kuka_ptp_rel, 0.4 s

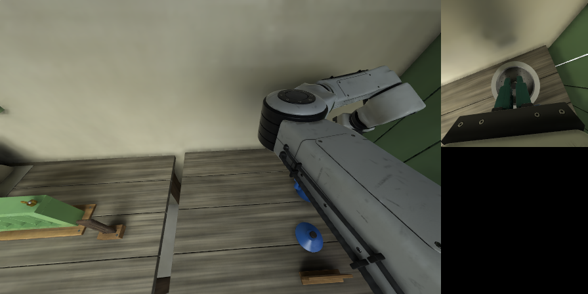R joints -10 81 91 87 -57 -75 117, 854 -328 244, 45 -14 -88, -30 -95 0, 12. Torso joints 556. Base. Head -10 50. Camera 518 182 653, 63 -11 -77, -17 -98 0

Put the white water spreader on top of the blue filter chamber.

PTP_REL {A1 -11.80, A2 1.86, A3 2.56, A4 19.89, A5 -2.43, A6 1.59, A7 3.72}
GRIP(0.0)
